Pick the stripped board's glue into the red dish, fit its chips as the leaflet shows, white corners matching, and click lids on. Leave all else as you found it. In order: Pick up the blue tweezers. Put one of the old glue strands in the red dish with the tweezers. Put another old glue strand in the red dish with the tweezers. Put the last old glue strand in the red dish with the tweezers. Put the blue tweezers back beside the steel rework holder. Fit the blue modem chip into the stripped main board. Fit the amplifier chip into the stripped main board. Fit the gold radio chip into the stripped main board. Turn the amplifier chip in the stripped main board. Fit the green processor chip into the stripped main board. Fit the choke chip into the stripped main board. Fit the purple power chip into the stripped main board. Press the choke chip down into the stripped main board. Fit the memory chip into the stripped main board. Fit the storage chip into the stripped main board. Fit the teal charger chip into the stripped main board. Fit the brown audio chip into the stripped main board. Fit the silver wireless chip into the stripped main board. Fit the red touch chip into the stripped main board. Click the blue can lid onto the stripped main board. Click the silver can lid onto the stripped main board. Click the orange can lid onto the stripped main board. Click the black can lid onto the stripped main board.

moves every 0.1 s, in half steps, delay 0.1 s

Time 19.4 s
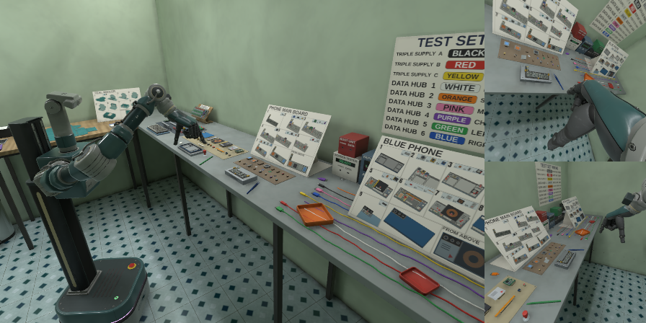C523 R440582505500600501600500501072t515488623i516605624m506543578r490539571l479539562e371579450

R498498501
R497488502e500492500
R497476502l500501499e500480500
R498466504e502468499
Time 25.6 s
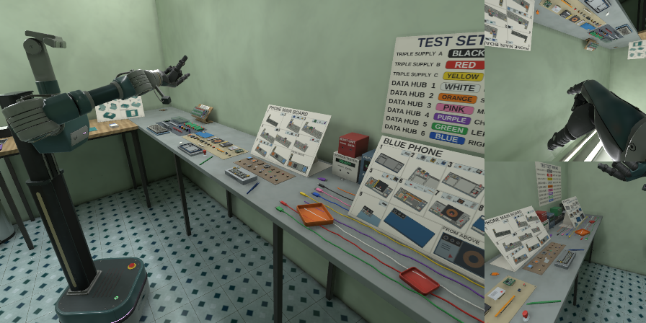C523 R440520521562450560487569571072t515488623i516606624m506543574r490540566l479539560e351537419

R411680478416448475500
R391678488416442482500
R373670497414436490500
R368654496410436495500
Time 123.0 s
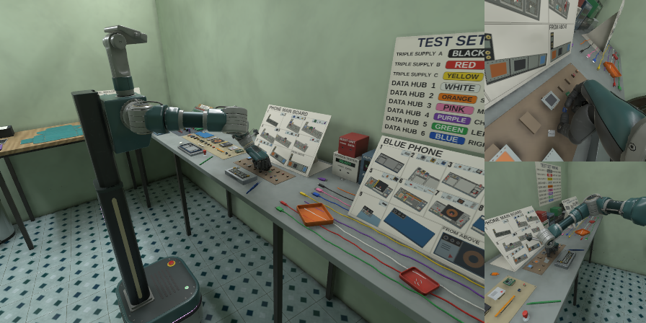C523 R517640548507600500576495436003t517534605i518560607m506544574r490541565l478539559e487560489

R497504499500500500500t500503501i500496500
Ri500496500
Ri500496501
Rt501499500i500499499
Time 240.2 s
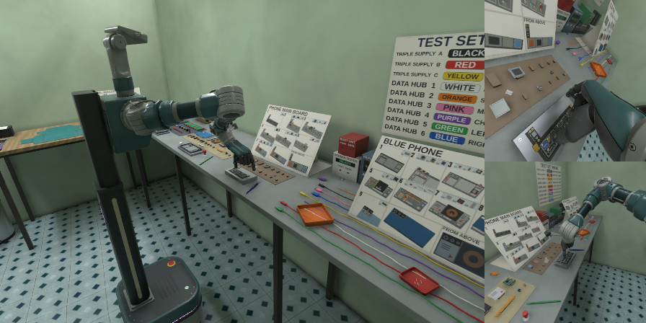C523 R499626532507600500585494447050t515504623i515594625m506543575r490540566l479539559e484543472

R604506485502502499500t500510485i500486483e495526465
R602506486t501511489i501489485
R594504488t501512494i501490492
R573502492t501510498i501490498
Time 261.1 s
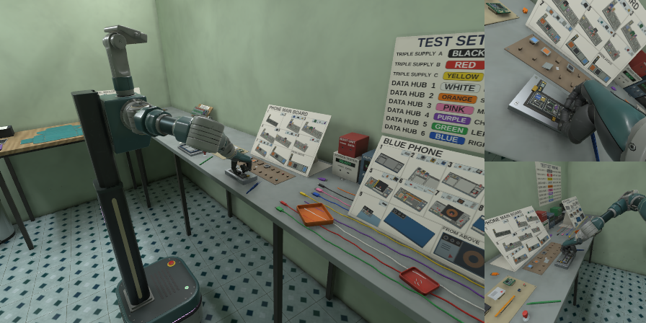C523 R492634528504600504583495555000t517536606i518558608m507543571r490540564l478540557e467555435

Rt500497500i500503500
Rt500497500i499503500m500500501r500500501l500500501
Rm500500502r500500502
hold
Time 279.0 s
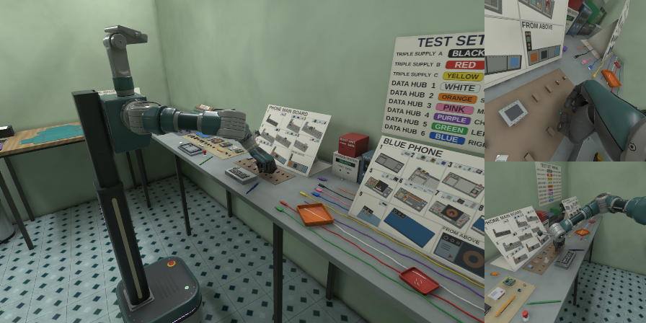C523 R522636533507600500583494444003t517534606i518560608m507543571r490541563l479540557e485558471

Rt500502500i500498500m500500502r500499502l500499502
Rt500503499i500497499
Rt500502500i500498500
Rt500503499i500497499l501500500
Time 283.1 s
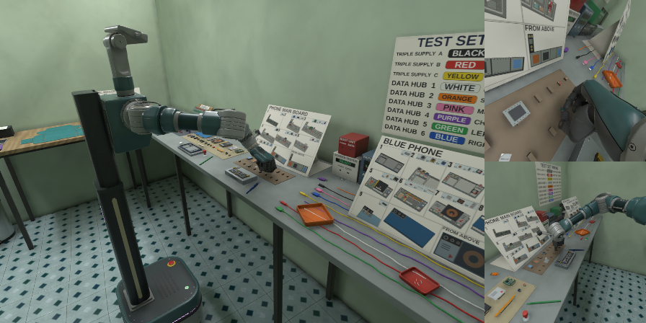C523 R522636533506600501583495445000t517538606i519555608m506544569r490541562l479540556e485558471

R508502502m500500501l500499501
R512506504
R515510505m500500501
R510512505499500498500
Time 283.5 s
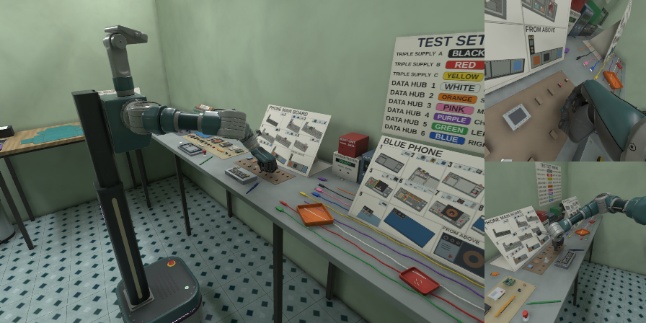C523 R524637534506600501583495445000t517538606i519555608m506543570r490540563l479539557e485559472

R504510502
R498508501
hold
hold
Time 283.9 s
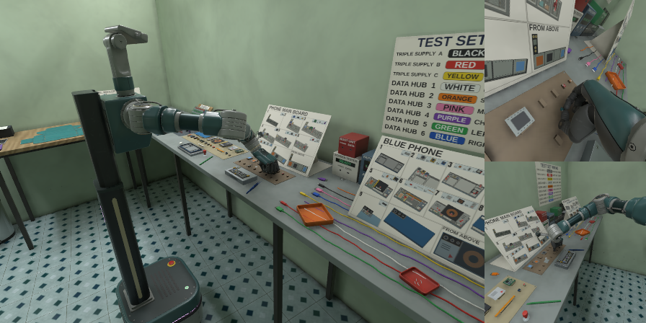C523 R525639534507600500583494445000t517538606i519555608m506543570r490540563l478539557e485560473

Rt501500500i500499500
Rt500499500i500501500
R498498501t500498500i500502500
Rt499496500i499505500
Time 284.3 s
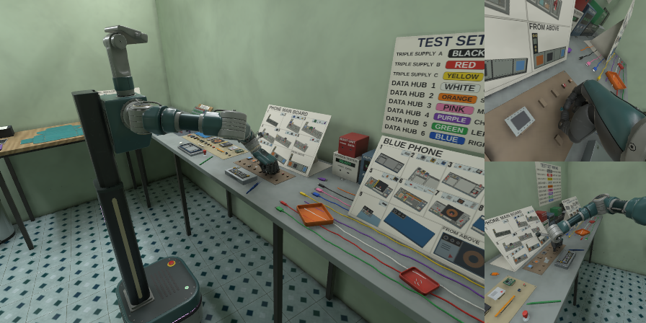C523 R525639534507600500583494445000t518538606i519555608m506543570r490540563l478539557e485560473

Rt500497500m500500502r500500502l500500501
Rl500500502
Rm500500502r500500502
Ri500501500m500500502r500500502l501500502
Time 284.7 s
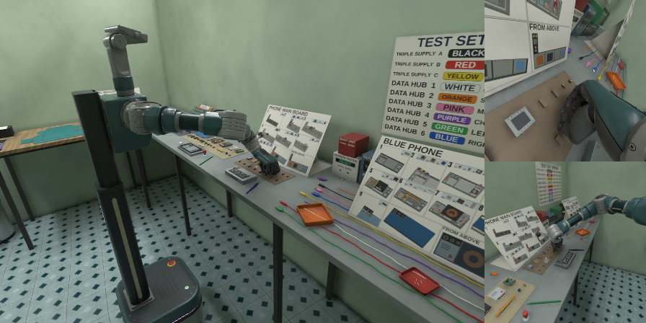C523 R526639534507600500583494445003t518534606i518560608m506543573r490540565l479539559e485560473

hold
R497496499
R497494499
R498492501
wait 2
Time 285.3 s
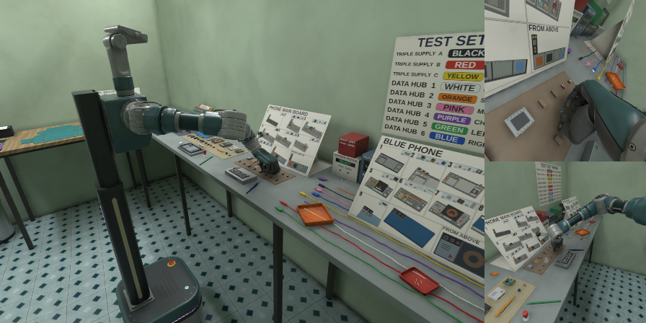C523 R526638534507600500583494445003t518534606i518560608m506543574r490540566l479539560e485559473

R496500500
hold
R497500499500502500500
R500498504500506500500
R501500509500512500500
R499502510500522500500
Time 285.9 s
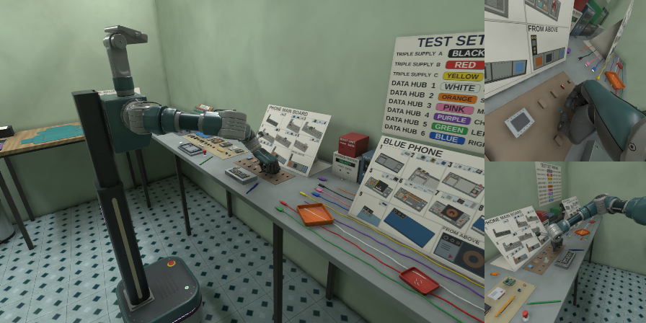C523 R526638535507600500581495442003t518534606i518560608m506543574r490540566l479539560e485560475

R499504506500528500500
R498506504500524500500
R498508501499514498500
R497506499
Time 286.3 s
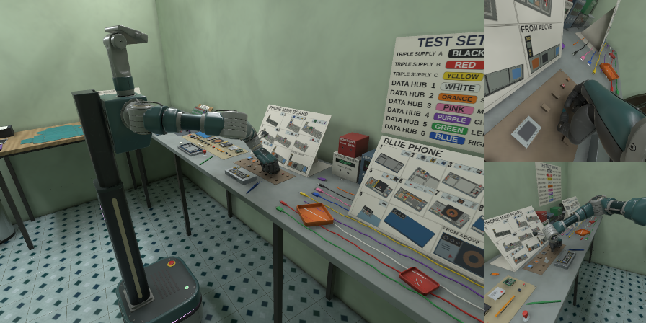C523 R526639536507600499571495430003t517534606i518560608m506543574r490540566l479539560e486561479

Rt500499501
hold
Rt500504501i500495500
hold
R499504498498500501500
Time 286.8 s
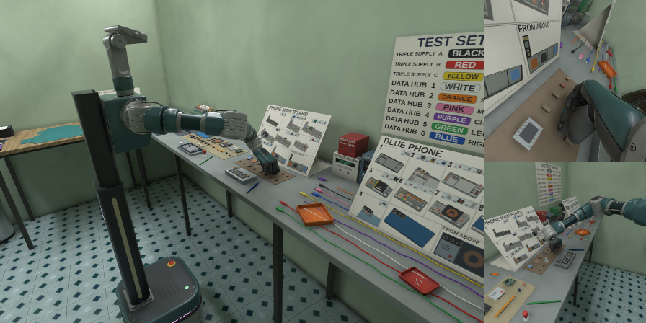C523 R526639536507600499570494429002t517535606i518560608m506543574r490540566l479539560e486562480

Ri500495501
Rt500498500i500499500
Rt501500499i501498499m500500498r500500498l500500498
Rm500500497r500500497
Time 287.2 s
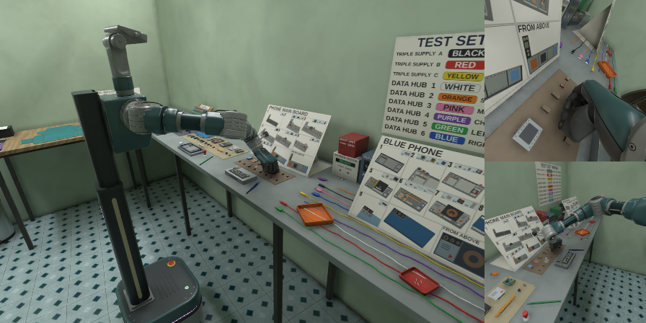C523 R526639536507600499570494429000t517537606i519555608m506543574r490540566l479539560e486562480

Rt500502499i500497499m500500497l500500497
Rm500500497r500500497
Rt500502500m500500497r500500497l501501498
Rm500500497l501501498
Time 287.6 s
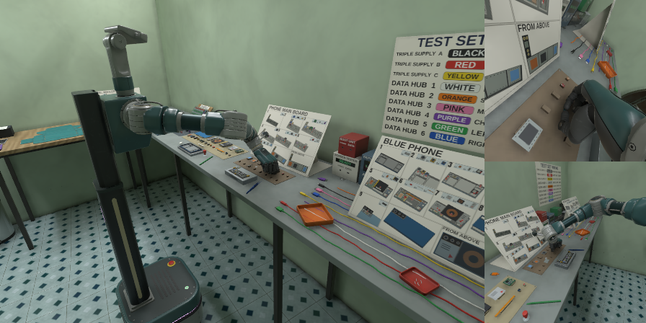C523 R526640536507600499570494429000t517537605i519555607m506543570r490540562l479539557e486562480

hold
Rm500501498r500501498l500501498
hold
R496498500i500498500
R496490500t500501500i500499500m500500501r500501500l500500501
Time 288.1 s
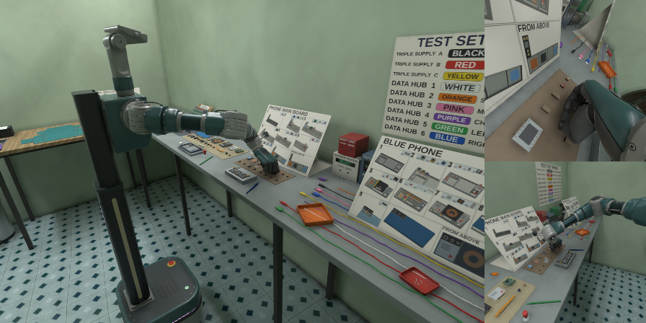C523 R526639536507600499570494429000t517537606i519555608m507544567r490541559l479541554e486562480

R496480500r500500501l500499501
R497474499i500498499m500499502r500500502l500499502
R497482499
Rm500500502
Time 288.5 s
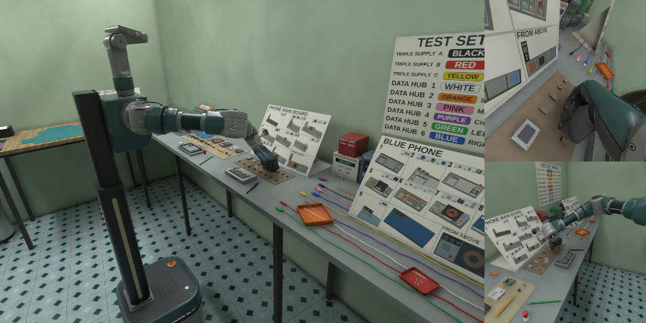C523 R526636536507600499570494429000t517537606i519555608m507543568r490541561l478540555e486560479

Rr500500501
Rl501500501
Rm500500501
R496492500i500499500r500500501
R496480500
R487474499500514500500e501486502
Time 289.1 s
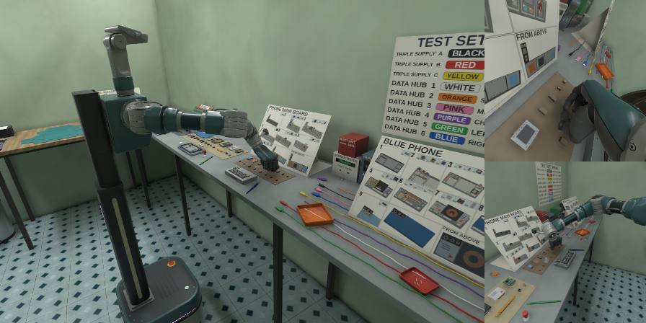C523 R526635536507600499570494429000t517537606i519555608m507544570r490541562l479540557e486559479

R474476495500538500500
R459484495500558500500m500500501
R451490493500566500500e503502531
R448496492500566500500t501501500e503486531
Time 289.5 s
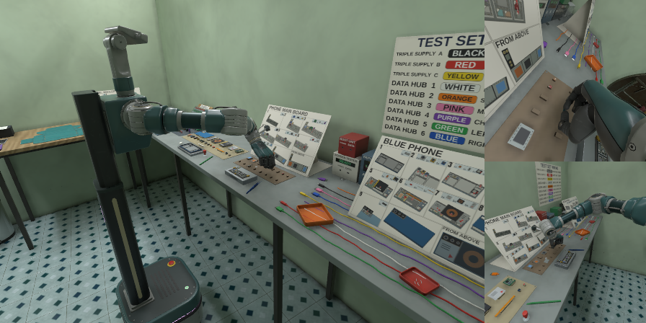C523 R520631535506600498548495412000t517537606i519555608m507544570r490541563l479540557e487559483

R449498490498566501500e503472536
R449500490499568503500e503466531
R450500491501568502500i500498499
R447500491500566500500
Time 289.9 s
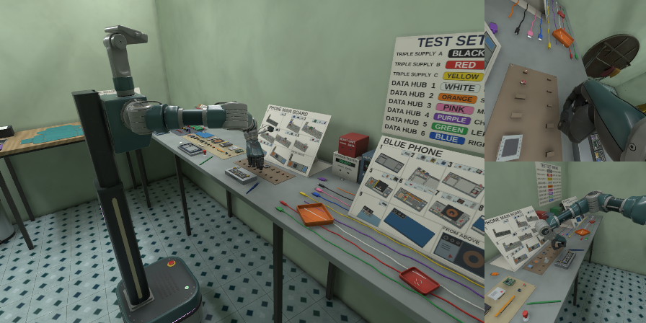C523 R512631533504600496510495401000t518537606i519555608m507544571r490541563l479540557e487554488

R449500490500566500500
R449498490501566502500t500502499
R449500490501568502500
R450500491501566502500
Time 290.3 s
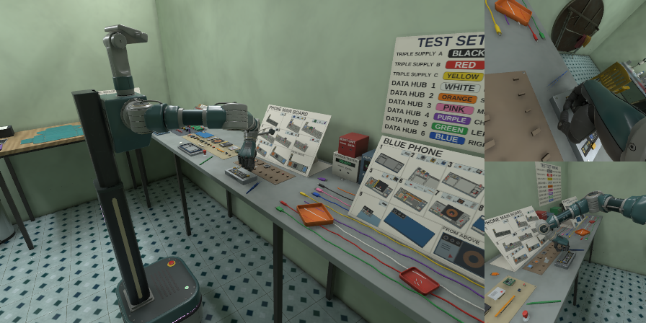C523 R500631531501600495459496409000t518537606i519554608m507544571r490541563l479540557e487557485

R450498491501566502500
R451498490501562502500
R454500491500558500500e499468472
R465506493500544500500e500464481
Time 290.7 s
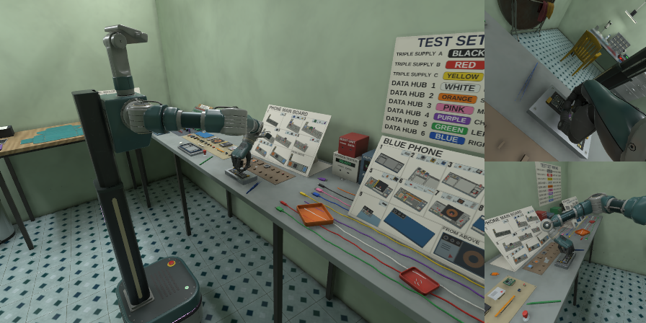C523 R491631529499600496423496436000t518537606i519554608m507544571r490541563l479540557e486556477

R480506498e499482491
R489510497501506502500
hold
hold
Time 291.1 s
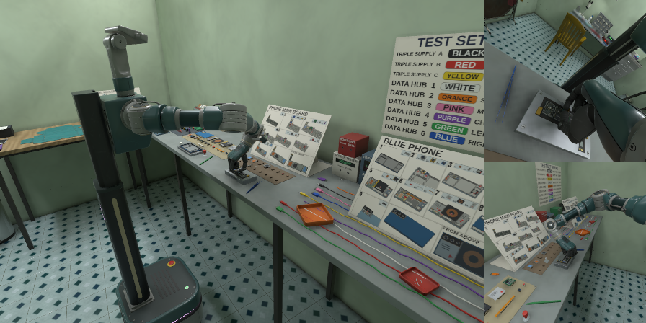C523 R487633528498600496415496448000t518537606i519554608m507544571r490541563l479540557e486554476

hold
R497500499
R497504499
hold
Rt500501500i500499499
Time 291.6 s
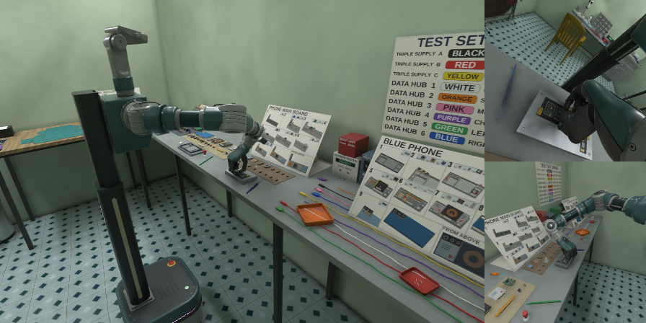C523 R487634528498600496415496448000t518537606i519554608m507544571r490541563l479540557e486555476

R498498501
Rt500499500i500501500
Rt500498500i500502500
Ri500503500
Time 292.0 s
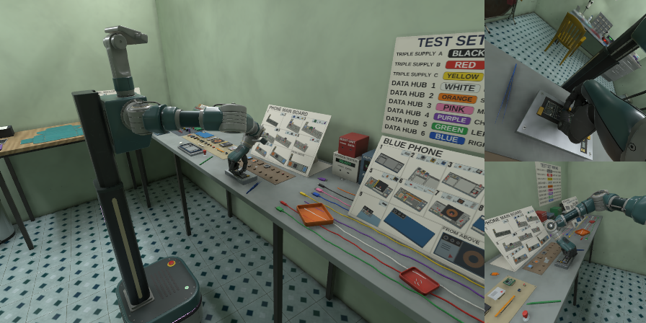C523 R487634528498600496415496448000t518536607i519555608m507544571r490541563l479540557e486555476

Rt500497500i499505500m500500501r500500501l500500501
Rt500499500m500500502r500500502l500500502
hold
Rm500500502r500500502
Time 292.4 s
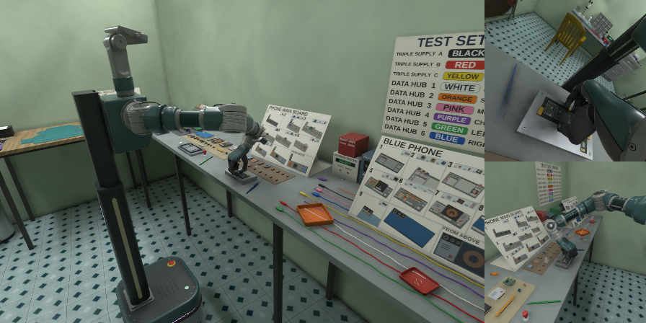C523 R487634528498600496415496448003t518534607i518560608m507544573r490541564l479540558e486555476

Rl500499501
Rr500499501
R497492502
R495484503
R495486503
hold
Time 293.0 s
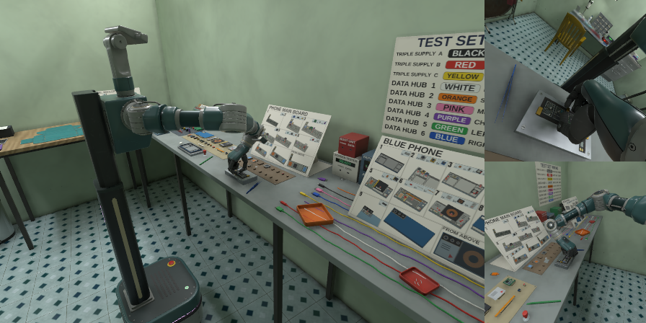C523 R487632529498600497415496448003t518534607i518560608m507544574r491540566l479539559e486554476

hold
R507496500500484500500t500502500i501497500
R519494500499468498500t500501499i501498499
R528496499499450498500t500502499i501497499m500500498r499500498l500501498
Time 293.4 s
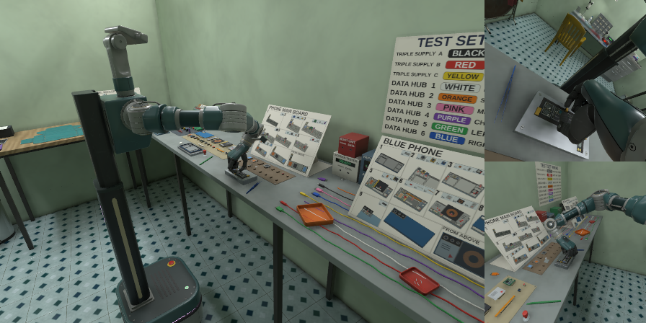C523 R488631529498600496419496442002t518535607i518559608m507544574r491540566l479539559e486553478

R534498498500440500500t500503500i500498500m499500501r499500500l500500501
R536500497500434500500t500501499i500498499m499500500l501500500
R538500497499432498500t499500500i500499500m500500502l500500501
R538500497499432498500t500499500i500499500m500500501
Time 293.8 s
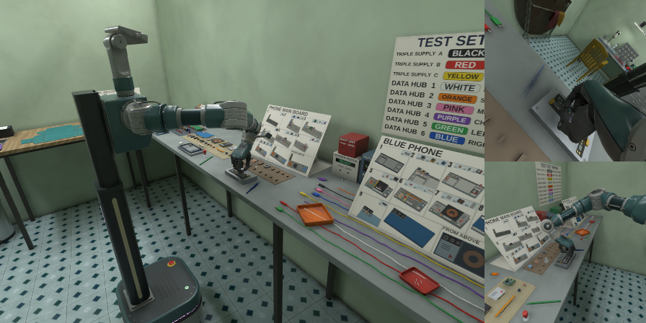C523 R496631528500600496449497414000t518537606i519557607m506543574r490540565l479539559e487552483

R538500497499432498500t500501500i500498500m500500498r500501498l500500498e500482512
R537500496499432498500t500499500i499500500m500501500r500500501l501500500
R537500496499432498500t500502499i500498499m500500499r500500499l501500499
R537500496500432500500t500501501i500501501m500500501r500500501l500500501
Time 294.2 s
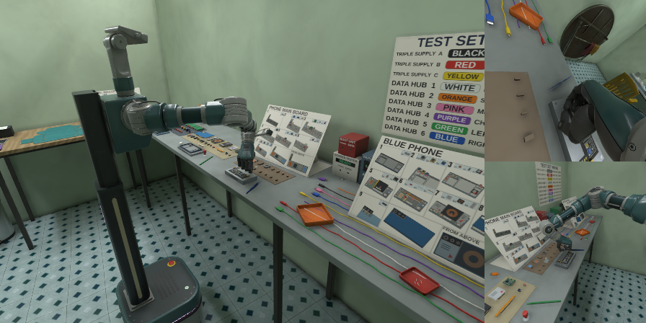C523 R503631527503600496488496401000t518537606i519555607m506544573r490540565l478539558e487550484

R537500496500432500500m500500501r500500501l500500501
R537500496499434498500
R537502496499434498500
R538500497502432499500
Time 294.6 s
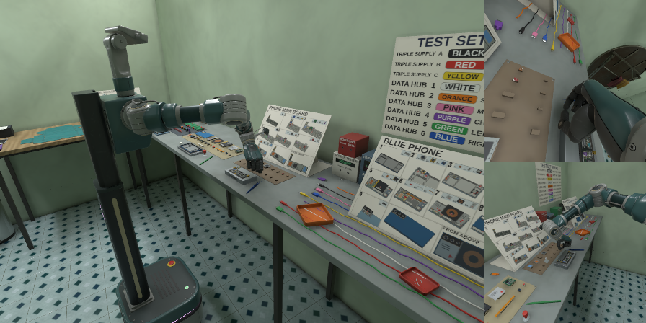C523 R513632526505600497540495409000t518538607i519556608m506544574r490540566l478539560e486547479

R538500497502432499500e490500447
R538500497502432499500e488510439
R538502497500434500500e486520436
R538500497502434499500e481516432
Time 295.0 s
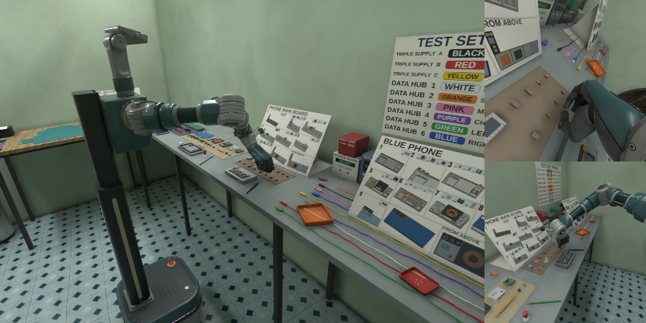C523 R520632526506600499574495433000t518538607i519556608m506544574r490540566l478539560e484547471

R540500496502432499500
R541500498502432499500
R541500498502432499500
R539500499502432499500e476514447
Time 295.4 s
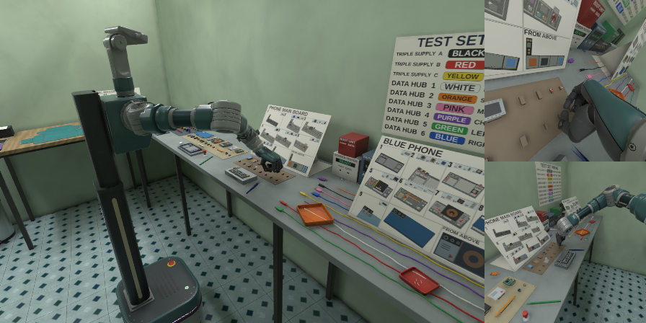C523 R530632525505600501598495480000t518538607i519556608m506544574r490540566l478539560e480549456

R541500498502434499500e478514453
R541500498503434501500e482512464
R541500498503434501500e487510475
R538502497503438501500e493506488
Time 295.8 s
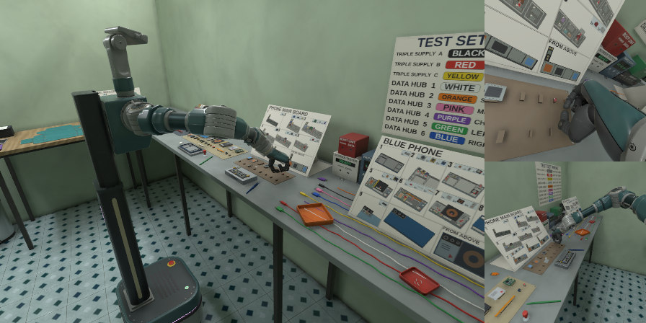C523 R538632525504600503596495527000t518538607i519556608m506544574r490540566l478539560e476551449

R537502498503444501500
R529504501503460498500
R517512501
R504514500
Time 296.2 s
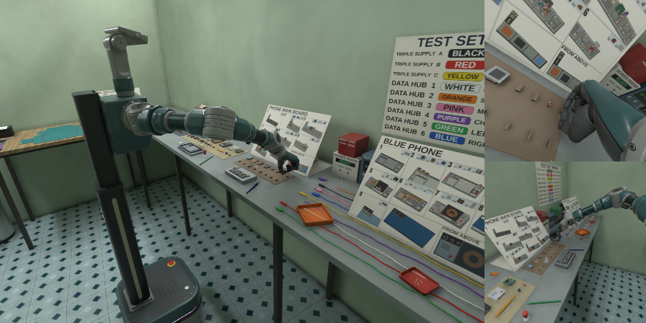C523 R545633524503600505582495556000t518538607i519556608m506544574r490540566l478539560e476551449

hold
hold
hold
R496500500
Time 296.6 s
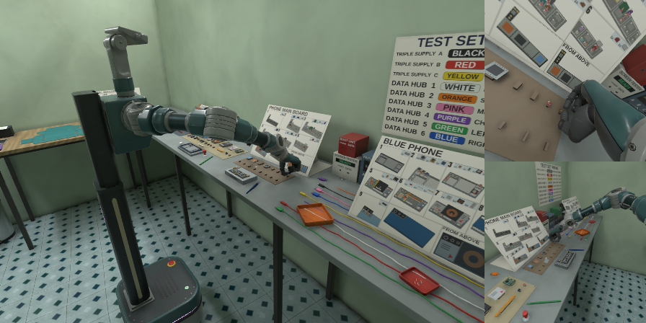C523 R546635524503600505581495558000t518538607i519556608m506544574r490540566l478539560e477552450

R496500500500498500500
R495500503
R495502503500500500500
R493504504
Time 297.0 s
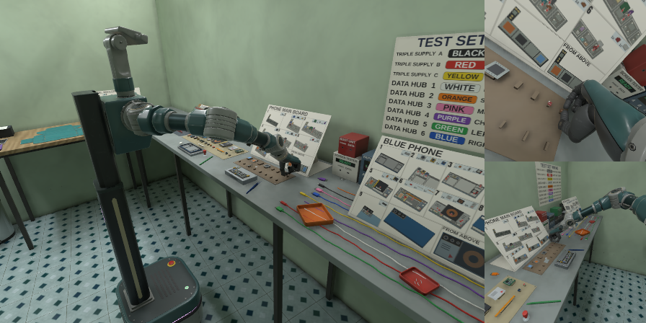C523 R546636524503600505581495558000t518538607i519556608m506544574r490540566l478539560e477552450

R495508503
R497508502
R496508500
hold
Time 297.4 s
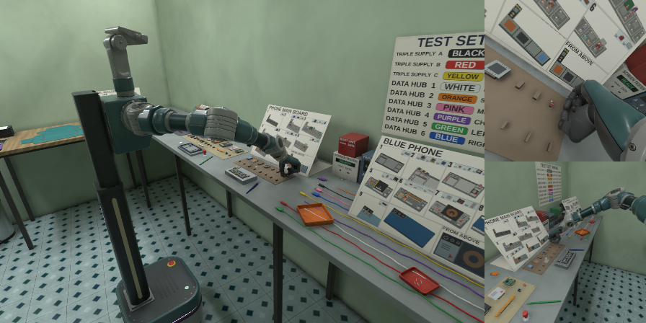C523 R546637525503600505581495558000t518538606i519556608m506544574r490540566l478539560e477552451

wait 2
R497504499i500500499
R497506499
Rt500499500
hold
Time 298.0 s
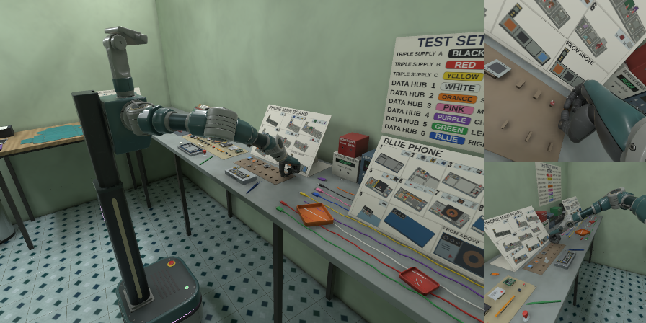C523 R546638525503600505581494558000t518539606i519556607m506544574r490540566l478539560e477553451

Rt500501501i500498501
Rt500503501i500496501
Rt500500501i500498501
Rt500501499i500499499m500500499r500500499l500500499
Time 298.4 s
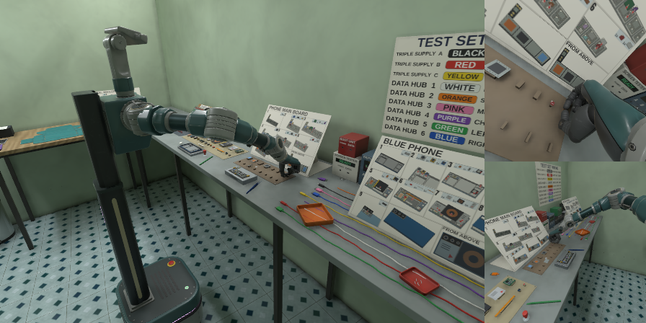C523 R546637525503600506581494558000t517538606i519555608m506544574r490540566l478539560e477553451

Ri500498498m500500497r500500497l501500497
Rt500503499
Rm500500497r500500497
Rm500500497r500500497l500500498
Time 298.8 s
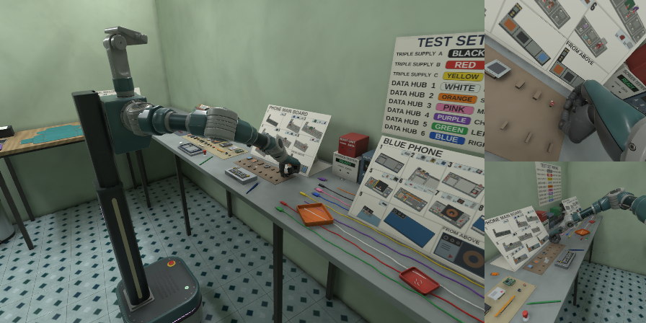C523 R546638525503600506581494558000t517538605i519555607m506544571r490540563l479539557e477553451

hold
Rt501503499m500500497r500501497l500501498
hold
hold
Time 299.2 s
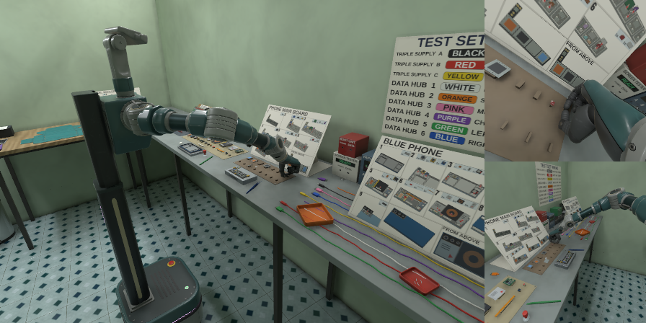C523 R546638525503600505581494558000t517538605i519556607m507544568r490541560l478540555e477553451

R496496500t500502499m500500499r500501499l500501499
R496490500t500502500r500501500
R496480500m500500501l501500500
R494476499i500498500r500500501l501499501
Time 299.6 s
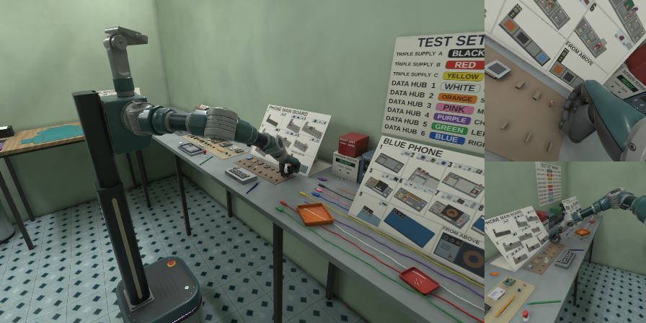C523 R546636525503600505581495558000t517538606i519555607m507544567r490542560l478541554e477552450

R494480501t501501499i500499500m500500502r500499502l501499502
hold
Rm500500502
Rr500500501l500500501
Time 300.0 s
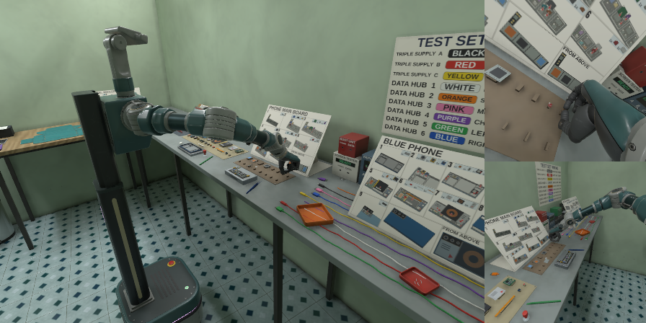C523 R545634525503600505581495558000t518538606i519555608m507544569r490541562l479540556e477552450

R497500499
R494494499
R491484501
R482480502500514500500
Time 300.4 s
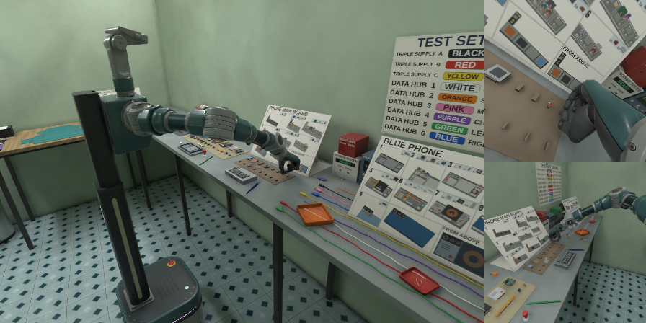C523 R545633525503600505581495558000t518538606i519555608m507544570r490541562l479540556e476551449

R471486502500534500500e493508485
R462492500500552500500e494514487
R460496499500562500500
R460498499500564500500
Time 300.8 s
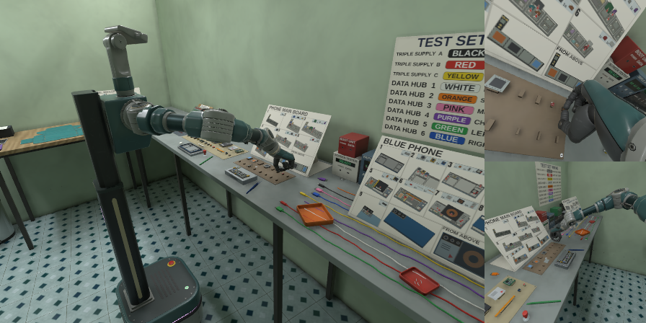C523 R539631525504600505595495530000t518538606i519555608m507544570r490541562l479540556e475553447

R459498502500564500500
R459498502498564501500
R456500501498566501500
R456500501498566501500
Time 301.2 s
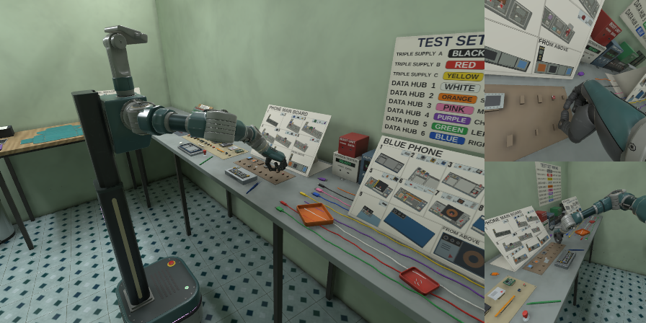C523 R531631525506600503599495486000t518538606i519555608m507544570r490541562l479540556e478554452

R456500501498566501500e525502555
R456500501498564501500e523500556
R457498503498564501500
R458500500498564501500e520500558
